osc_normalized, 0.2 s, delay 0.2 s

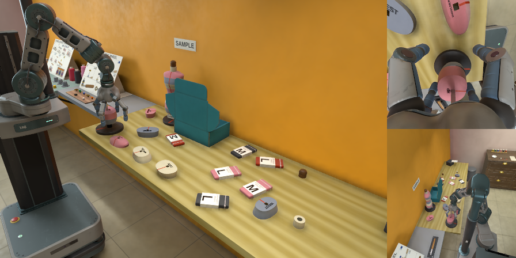R 278 347 95, -14 2 -99, -79 -60 10, 121, tips 0 -76 158, 74 0 158, 0 64 159, -61 0 159. Base. Camera 1512 -134 634, -70 56 -44, 63 77 -1

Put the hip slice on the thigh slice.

[0.000, 0.000, 0.000, 0.000, 0.000, 0.000, -0.34, 0.000, 0.000, 0.000, 0.000, 0.000, 0.000, 0.000, 0.070, 0.003, -0.074, 0.000, 0.003, 0.000, 0.000, 0.000]
